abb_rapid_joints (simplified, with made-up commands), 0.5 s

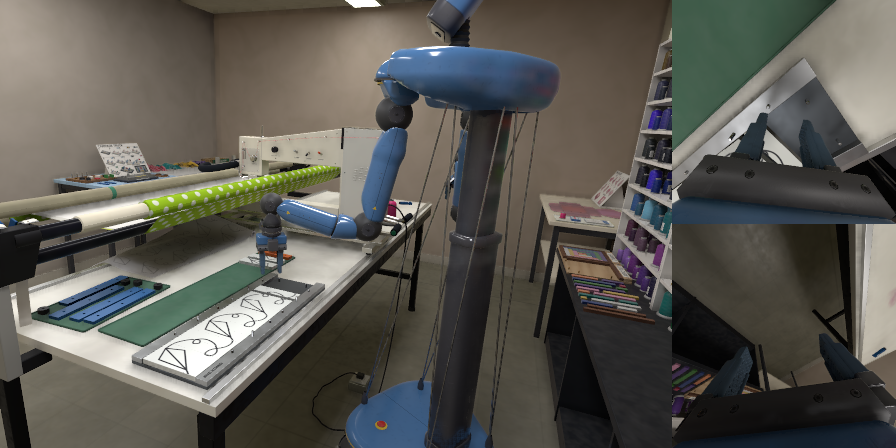R joints 50 1 132 0 -108 31, 335 -520 1064, 27 -32 -91, 96 20 21, 94. L joints 53 4 104 0 -108 106, 302 515 918, -1 0 -100, -36 -93 0, 46. Torso joints 777. Base. Camera -846 1156 1422, 76 -60 -25, -61 -79 5
T_ROB_R: MoveAbsJ [50.0,1.0,131.6,-0.1,-107.6,30.7], v10, fine, tool0;
T_ROB_R: g_MoveTo 94.0;
T_ROB_L: MoveAbsJ [53.2,3.5,104.1,-0.5,-107.8,105.9], v10, fine, tool0;
T_ROB_L: g_MoveTo 45.7;
Set_torso [776.5];
Set_base [0.0,0.0,0.0];

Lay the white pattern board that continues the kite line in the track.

T_ROB_L: MoveAbsJ [41.2,9.9,96.3,-0.3,-106.0,63.1], v200, fine, tool0;
Set_base [0.0,-0.2,0.0];
